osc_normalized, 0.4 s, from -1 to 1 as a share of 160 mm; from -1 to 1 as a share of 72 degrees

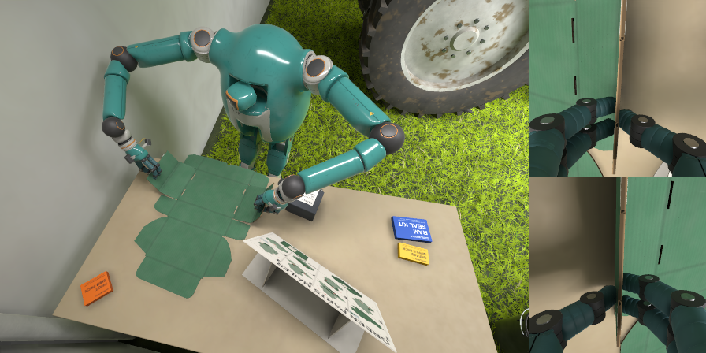R 486 -264 81, 8 43 -90, -17 89 42, 0, tips 0 -7 142, 12 8 145, -12 6 144. L 428 213 81, 5 -43 -90, -10 90 -43, 0, tips 0 7 142, 12 -8 145, -12 -8 145. Base. Camera 787 402 898, -50 -25 -83, -44 90 0

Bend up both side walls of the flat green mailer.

[-0.053, 0.335, 0.268, -0.186, -0.027, -0.030, 1.00, 0.000, -0.004, 0.008, 0.000, 0.000, 0.000, 0.000, -0.009, -0.002, 0.057, -0.337, 0.283, 0.197, 0.020, 0.003, 1.00, 0.000, -0.001, 0.006, 0.000, 0.008, -0.007, 0.000, 0.007, -0.006, 0.000, 0.000, 0.000]
